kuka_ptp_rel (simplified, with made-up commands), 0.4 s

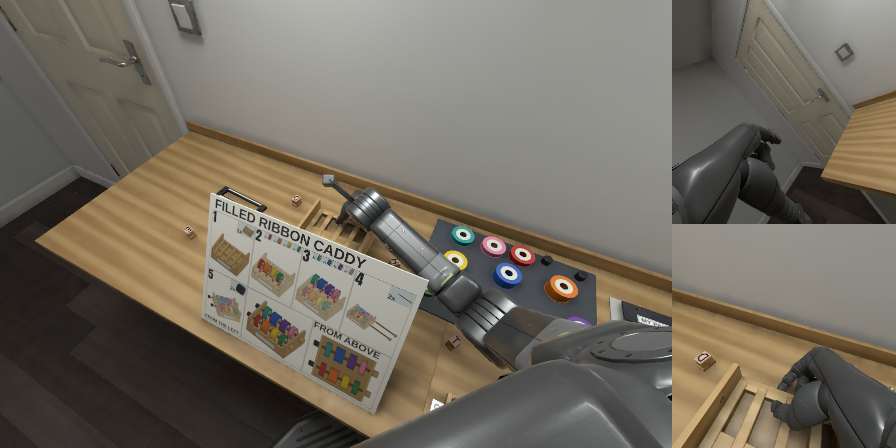R joints 24 21 -25 84 3 -63 82, 576 -230 41, 31 36 -88, 68 -73 -5, 4, tips 15 31 125, 16 58 125, 6 44 72, -10 40 64, -21 39 58. L joints -6 48 40 115 62 -58 -5, 438 501 335, 57 0 -82, -82 0 -57, 72, tips 15 12 123, 15 -105 124, 6 -44 74, -10 -40 66, -22 -39 60. Torso joints 381. Base. Head -20 50. Camera 62 -24 669, 60 -22 -77, -34 -94 0

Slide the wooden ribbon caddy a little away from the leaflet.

R: PTP_REL {A1 3.06, A2 -0.10, A3 0.47, A4 -5.22, A5 1.87, A6 2.45, A7 -2.20}
R: GRIP(0.0)
R: SET_thumb({thumb_x 0.0, thumb_y 0.6, thumb_z -0.1})
R: SET_index({index_x -0.6, index_y 1.0, index_z 0.3})
R: SET_middle({middle_x 0.1, middle_y 0.2, middle_z -3.6})
R: SET_ring({ring_x 0.1, ring_y -0.1, ring_z -4.1})
R: SET_little({little_x 0.5, little_y 0.0, little_z -2.4})
L: PTP_REL {A1 -0.03, A2 -0.02, A3 0.05, A4 0.04, A5 0.01, A6 -0.02, A7 -0.01}
L: GRIP(71.7)
